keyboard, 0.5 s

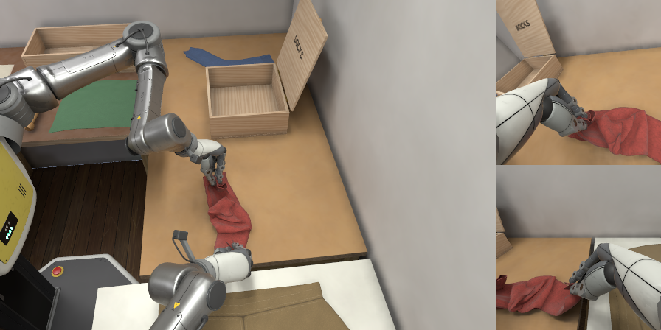R -27 814 423, -3 77 64, 100 0 3, 0, tips 17 39 135, 26 53 136, 6 54 137, -11 52 131. L -80 804 638, 9 98 -20, -65 -9 -75, 0, tips 16 -38 136, 26 -52 135, 7 -54 137, -12 -52 131. Base. Camera 1697, 1 76 65, 100 -1 0

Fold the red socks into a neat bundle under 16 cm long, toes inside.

L> a16 f31 w42 k9 q21 j7
